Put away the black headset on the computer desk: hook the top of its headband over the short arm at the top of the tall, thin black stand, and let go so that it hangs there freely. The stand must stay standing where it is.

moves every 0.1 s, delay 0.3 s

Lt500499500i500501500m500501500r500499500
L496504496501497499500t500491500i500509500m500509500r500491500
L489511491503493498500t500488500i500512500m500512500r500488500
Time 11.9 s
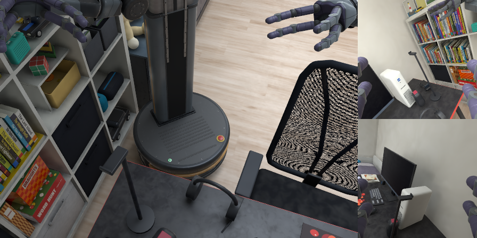C553 R425613392553507415419472448151t522413676i522587676m478587676r478413676e455666509 L574632418412507453461544581151t522588676i522412676m478412676r478588676e644612554

L481519485505489498500t500489500i500511500m500511500r500489500
L476523481506486498500t500492500i500511500m500511500r500489500
L475525478507484497500t500495500i500511500m500511500r500489500
L475526478508483497500t500495500i500511500m500511500r500489500
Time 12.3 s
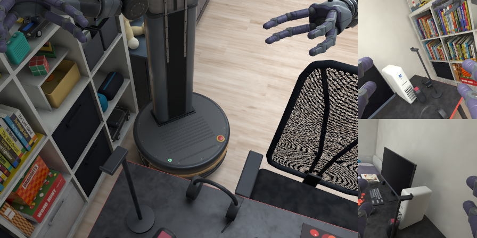C553 R425613392553507415419472448151t522413676i522587676m478587676r478413676e455666509 L570637413417511446454541579133t522576676i522424676m478424676r478576676e644614553

L477526478508482497500t500494500i500511500m500511500r500489500
L478525479509482497500t500493500i500511500m500511500r500489500
L480523481509484498500t500492500i500511500m500512500r500489500
L483520482508486499500t500492500i500512500m500512500r500488500
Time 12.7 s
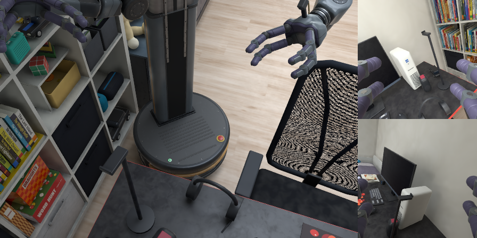C553 R425613392553507415419472448151t522413676i522587676m478587676r478413676e455666509 L559650402435522427435534568111t522568676i522438676m478438676r478562676e642619549

L485519483509486499500t500491500i500512500m500512500r500488500e505487464
L486519483510486499500t500491500i500511500m500511500r500489500e502490462
L488521483512486500500t500491500i500505500m500505500r500495500e496500464
L490522483513486500500t500491500i500504500m500504500r500496500e493503465
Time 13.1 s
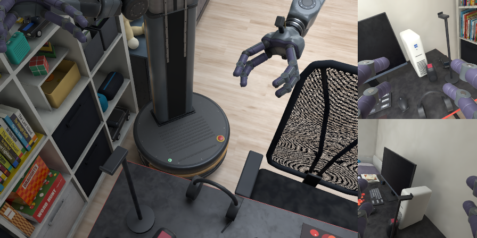C553 R425613392552507415419472448151t522413676i522587676m478587676r478413676e455666509 L552658394450531419423528558090t522559676i522450676m478450676r478550676e643618535

L493520484515487501500t500489500
L497518485516488502500t500495500i500510499m500510499r500490499
L502517487516491502500i500501500m500501500r500499500
L507515490516494502500t500494499i500508499m500507499r500492499
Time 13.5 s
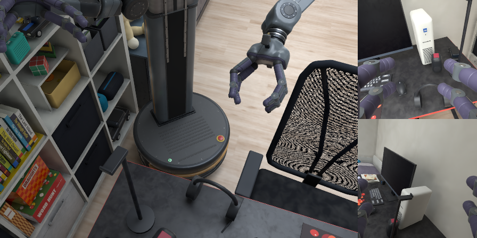C553 R425613392552507415419472448151t522413676i522587676m478587676r478413676e455666509 L549667387466546418412517545072t522547676i522456676m478456676r478544676e641618520

L510514492515497503500t500497499i500497500m500496500r500503500
L512513493514500503500t500498500m500497500
L513513493513502502500
L511513493512504502500e501471480
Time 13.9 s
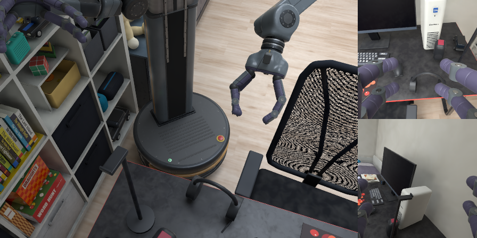C553 R425613392553507415419472448151t522413676i522587676m478587676r478413676e455666509 L551675382471563428408503539060t522541676i522462675m478462675r478538676e640612509

L510514493511505501500
L509515493510505501500
L507516493509505501500
L505516493507505500500
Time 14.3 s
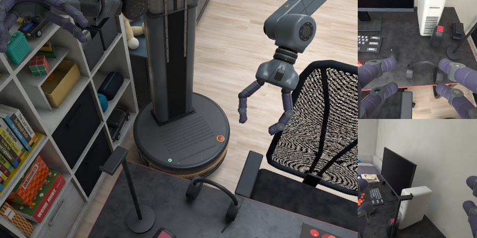C553 R425613392553507415419472448151t522413676i522587676m478587676r478413676e455667509 L556682379466573441410493544064t522542676i522458676m478458676r478542676e640601501

L504516492506504500500
L502517492506504500500e489493481
L501519491505504500500e487496480
L500522489505505500500e485502480
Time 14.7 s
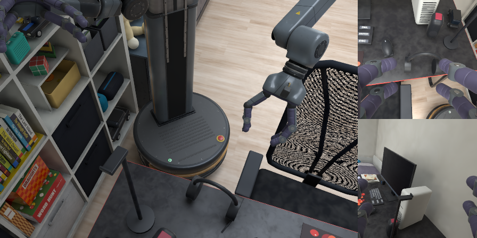C553 R425613392553507415419472448151t522413676i522587676m478587676r478413676e455667509 L559689376461579452414487549065t522542676i522458676m478458676r478542676e637595493

L498526487505505500500e481510478
L495531484505505499500
L493533483504504499500
L493529485503503500500
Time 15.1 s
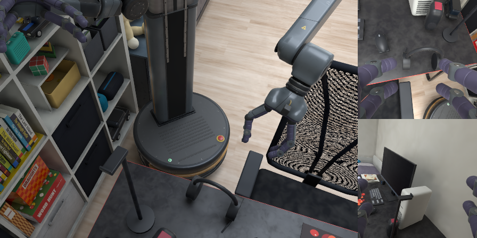C553 R425613392553507415419472448151t522413676i522587676m478587676r478413676e455667509 L558701371457582462418482555065t522542676i522458676m478458676r478542676e630596484

L495520490
L498509496
hold
hold
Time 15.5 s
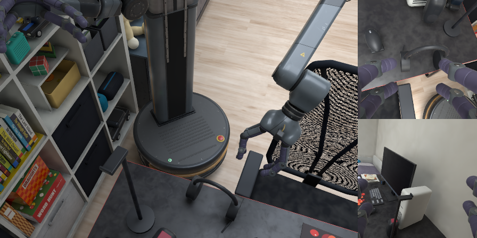C553 R425613392553507415419472448151t522413676i522587676m478587676r478413676e455666509 L555712366456584467420480557065t522542676i522458676m478458676r478542676e620606477

hold
R500502500 L500501500
R500507500e500507500 L500507500e500504499
R500514500e499516499 L500515500e500512499
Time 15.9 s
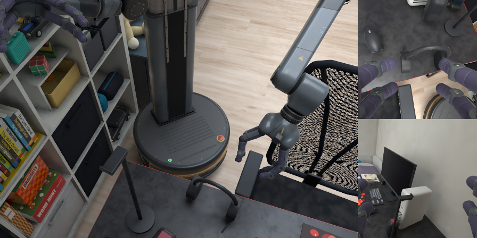C553 R425613392553507415419472448151t522413676i522587676m478587676r478413676e455666509 L556712366456583467420481557065t522542676i522458676m478458676r478542676e620606477

R500521500e500521500 L500522500e500520499
R500526500e503521502 L500525499e498524500
R500525500e503520501 L500525500e499524500
R500520500e500520500 L500520500e500521500
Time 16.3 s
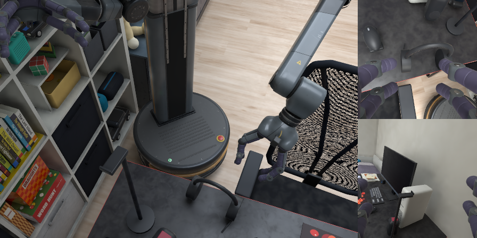C553 R425619392553507415419472448151t522413676i522587676m478587676r478413676e455672509 L556718366456584467420481557065t522542676i522458676m478458676r478542676e619611476

R500519500e499520500 L500518500e501519500
R500520500e499520500 L500520501e500520500
R500520500e500520500 L500521501e500520500
R500517500e498520499 L500518500e501519500
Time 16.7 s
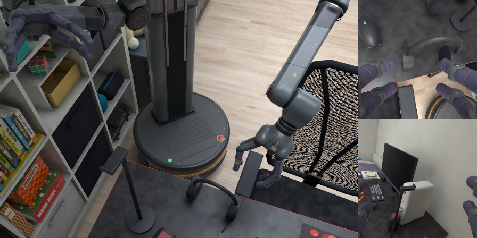C553 R425629392553507415419472448151t522413676i522587676m478587676r478413676e456681509 L556728365456584467420481557065t522542676i522458676m478458676r478542676e619621476

R500512500e495519498 L500511499e503515500
Re496511498
R500500501
hold
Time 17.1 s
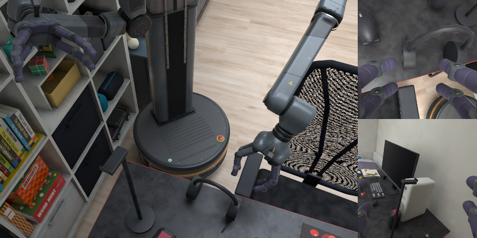C553 R425637392553507415419472448151t522413676i522587676m478587676r478413676e455690509 L556736365456584467420481557065t522542676i522458676m478458676r478542676e620629476

L501501501
hold
L500504499
L497513495
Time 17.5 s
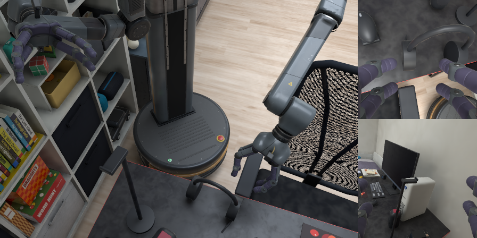C553 R425636392553507415419472448151t522413676i522587676m478587676r478413676e455690509 L556736365456584467420481557065t522542676i522458676m478458676r478542676e620629476

L494523491
L491531487
L491534484499500500500t500495500i500505500m500505500r500495500
L491533484
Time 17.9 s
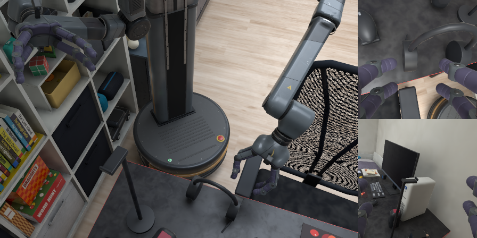C553 R425637392553507415419472448151t522413676i522587676m478587676r478413676e455690509 L554741363456584467420480557065t522542676i522458676m478458676r478542676e616633474

L492529485t500495500
L493524487t500495500i500505500m500505500r500495500
L495521489t500490500i500510500m500510500r500490500
L496517491t500488500i500512500m500512500r500488500
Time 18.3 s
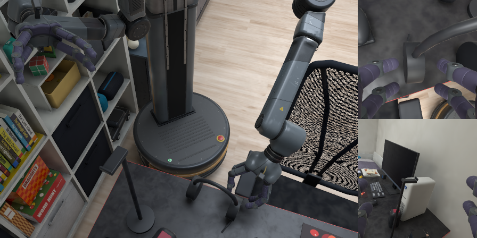C553 R425637392553507415419472448151t522413676i522587676m478587676r478413676e455690509 L550756356455583467421480558055t522537676i522463676m478462676r478537676e600645470

L496513494t500487500i500512500m500512500r500488500
Lt500489500i500512500m500512500r500488500
L500501499t500498500i500505500m500505500r500495500
Lt500496499i500503499m500503499r500497499
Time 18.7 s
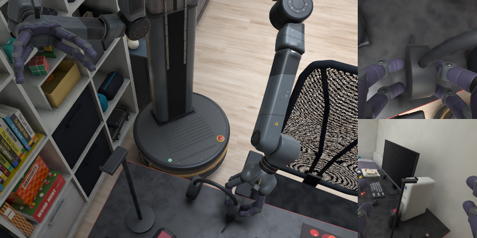C553 R425637392553507415419472448151t522413676i522587676m478587676r478413676e455690509 L548763353456583467421480557032t522525676i522474676m478473676r478526676e584650467

Lt500485493i500519492m500519492r500481492
L500498499t500474488i500533484m500533484r500466484
L498489498t500469485i500540479m500540479r500460479e513491499
L494476497e524484499
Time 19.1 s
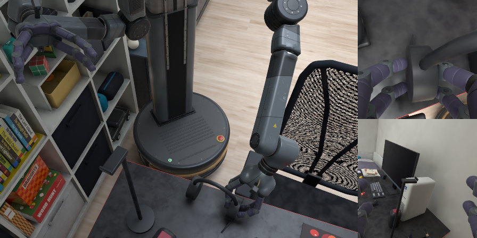C553 R425637392553507415419472448151t522413676i522587676m478587676r478413676e455690509 L549763353456583466420481557028t522524676i522476676m478476676r478524676e583650467

L490462498500500500500t500471486e532477498
L485454499r500462481e531472498
L481452499e524470495
L476453499
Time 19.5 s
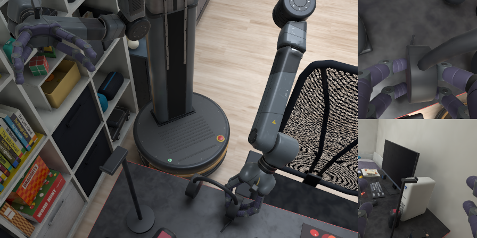C553 R425637392553507415419472448151t522413676i522587676m478587676r478413676e455690509 L546754351457584466420482557026t522522675i522477675m478477675r478522675e593644466

L472454499
L470456500
L468458500e501475493
L467459501499500501500e499475492
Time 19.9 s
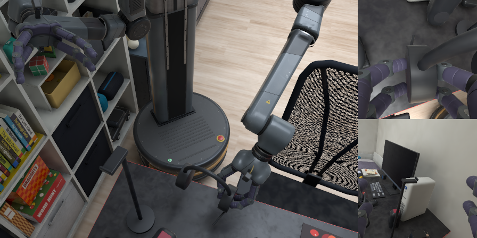C553 R425637392553507415419472448151t522413676i522587676m478587676r478413676e455690509 L536733351457584466420482557026t522522675i522477675m478476675r478522675e601631464

L465461501e497478494
L464462501499500502500e494480493
L463462500498500502500
L463463500498499502500
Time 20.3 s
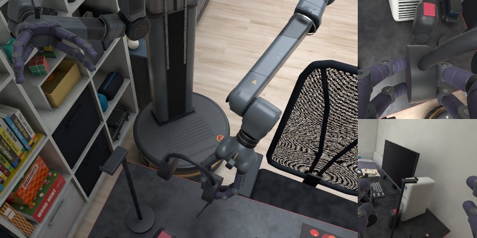C553 R425637392553507415419472448151t522413676i522587676m478587676r478413676e455690509 L522716351457583465420483557026t522522675i522477675m478476675r478522675e601620461

L462464500498499502500
L463465499497499503500
L463465498497499503500e486486493
L469469496497499503500e485484493
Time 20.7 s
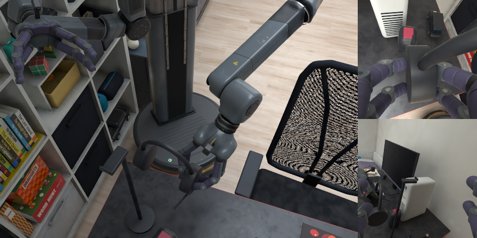C553 R425637392553507415419472448151t522413676i522587676m478587676r478413676e455690509 L505700350456581462419483557026t522522675i522477675m478476675r478522675e596612458

L476474495498499503500e489490496
L485482495498499503500
L493491498
hold
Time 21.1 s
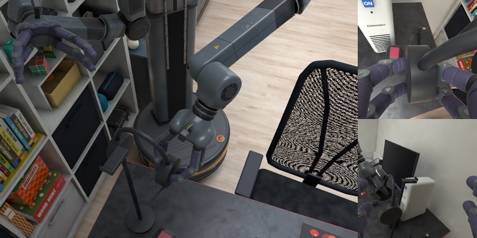C553 R425637392553507415419472448151t522413676i522587676m478587676r478413676e455690509 L491686348454578458419483556026t522522675i522477675m478476675r478522675e590606455

hold
L501499500
hold
L499499497
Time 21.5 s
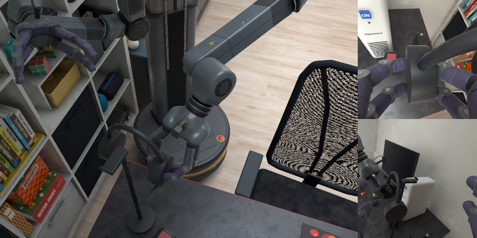C553 R425637392553507415419472448151t522413676i522587676m478587676r478413676e455691508 L489684348453577457419483556026t522522675i522477675m478476675r478522675e590606455

L494499489501499500500
L490498481501498500500
L487499475
L486499473
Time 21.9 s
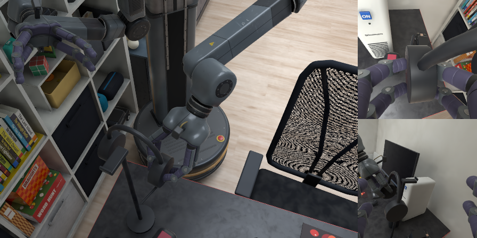C553 R425637392553507415419472448151t522413676i522587676m478587676r478413676e455691508 L488684344454578457418482555026t522522675i522477675m478476675r478522675e587607454

L487499475
L490500479
L493505487
L497509494
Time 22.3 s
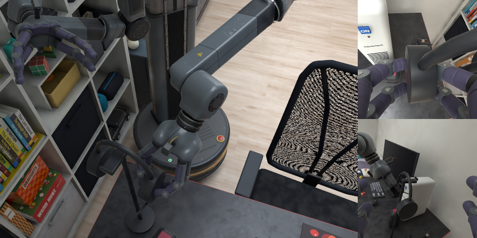C553 R425637392552507415419472448151t522413676i522587676m478587676r478413676e455691508 L482684334454578457418482555026t522522675i522477675m478476675r478522675e572612452

L499508498e493502500
L500505500t500481493i500527489m500527489r500475490
L501502501t500495498i500507498m500507498r500494498
Lt500501500i500499500m500499500r500501500
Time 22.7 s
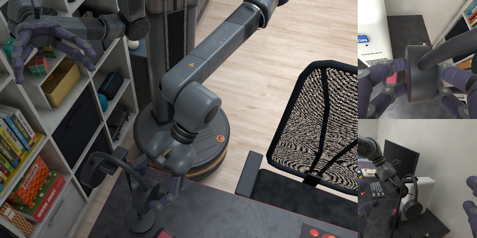C553 R425637392553507415419472448151t522413676i522587676m478587676r478413676e455690509 L480687330454578457418482554026t522522675i522477675m478476675r478522675e563615452

L501500500500500500500t500502500i500498500m500498500r500502500
Lt500503500i500497500m500497500r500503500
Lt500505500i500495500m500495500r500505500
Lt500513500i500488500m500489500r500512500
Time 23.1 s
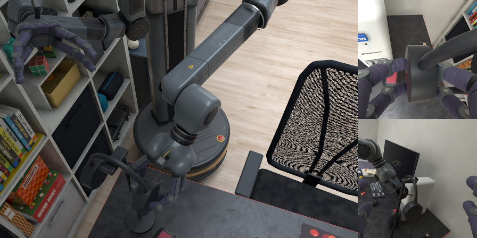C553 R425637392553507415419472448151t522413676i522587676m478587676r478413676e455690509 L480688330455578456418482554030t522524676i522474676m478474676r478524675e563615452

Lt500511500i500490500m500491500
Lt500507500
Li500498500
Lm500499500
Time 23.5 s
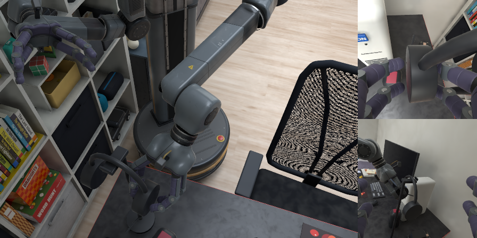C553 R425637392553507415419472448151t522413676i522587676m478587676r478413676e455690509 L481688330454578457418482554051t522535676i522465676m478466676r478534675e563616452

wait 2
L505496510
L510494520
L515492526
L517492529
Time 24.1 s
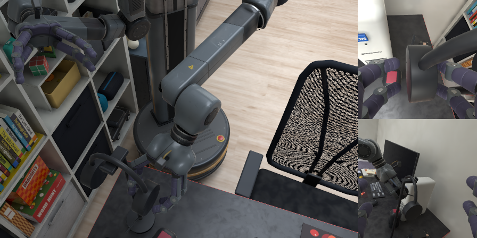C553 R425637392553507415419472448151t522413676i522587676m478587676r478413676e455690509 L480688330454578457418482554054t522537676i522463676m478463676r478537675e566615451

L521491530e544480509
L524491529e543480511
L528491528e542483514
Re500499500 L529490527t500504500i500496500m500495500r500504500e538486515
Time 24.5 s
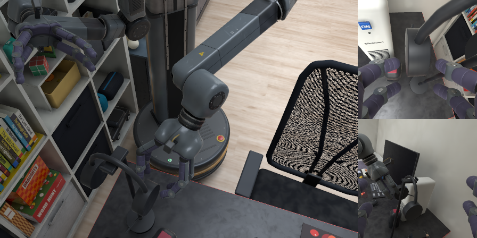C553 R425637392553507415420472448151t522413676i522587676m478587676r478413676e455690508 L487685342455577456418483554054t522537676i522463676m478463676r478537675e586607454

L525492522t500513500i500487500m500487500r500513500e531490514
L518495516t500521500i500479500m500479500r500521500e522495511
L509497508t500525500i500474500m500474500r500526500e511496506
Lt500525500i500472500m500472500r500528500
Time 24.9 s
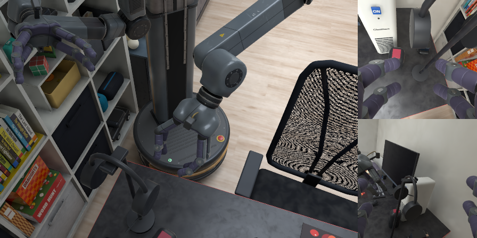C553 R425637392553507415419472448151t522413676i522587676m478587676r478413676e455690509 L499681354455577456418483554058t522539676i522462676m478461676r478538675e602600460

Lt500525500i500472500m500472500r500528500
Lt500523500i500476500m500477500r500523500
Lt500513500
Lt500507500r500506500
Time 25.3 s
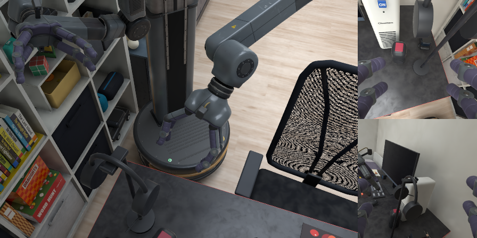C553 R425637392553507415419472448151t522413676i522587676m478587676r478413676e455691508 L502680357454578456418482554118t522568676i522432677m478431676r478568676e605599462

Lt500504500i500499500
Lt500502500
hold
hold
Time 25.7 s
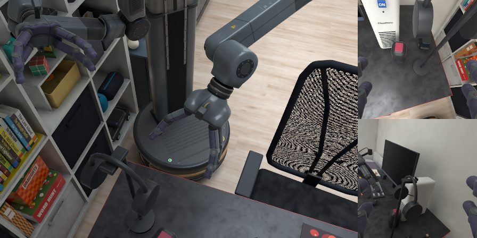C553 R425637392553507415419472448151t522413676i522587676m478587676r478413676e455690508 L502680357454578457418482554151t522587676i522412676m478413676r478587676e605599462

Lt500499500
hold
hold
hold
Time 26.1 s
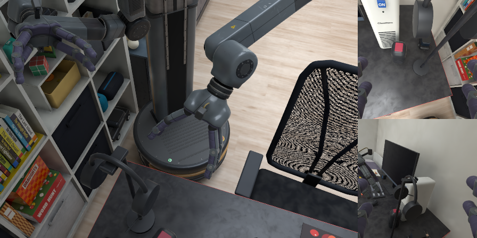C553 R425637392553507415419472448151t522413676i522587676m478587676r478413676e455690508 L502680357454578457418482554151t522588676i522412676m478413676r478588676e605599462

hold
hold
hold
hold
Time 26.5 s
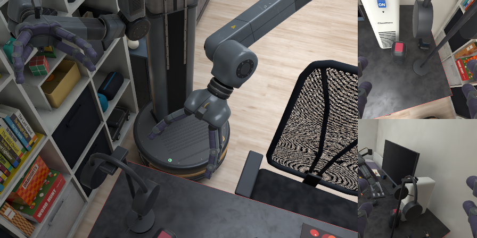C553 R425637392553507415419472448151t522413676i522587676m478587676r478413676e455690508 L502680357454578457418482554151t522587676i522412676m478413676r478587676e605599462

hold
hold
hold
hold
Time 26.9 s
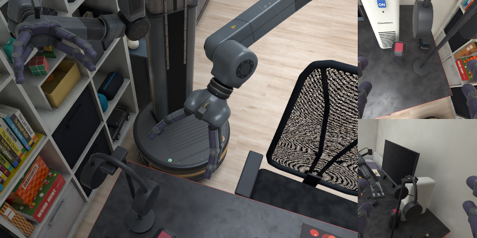C553 R425637392553507415419472448151t522413676i522587676m478587676r478413676e455690508 L502680357454578457418482554151t522587676i522412676m478413676r478587676e605599462

done
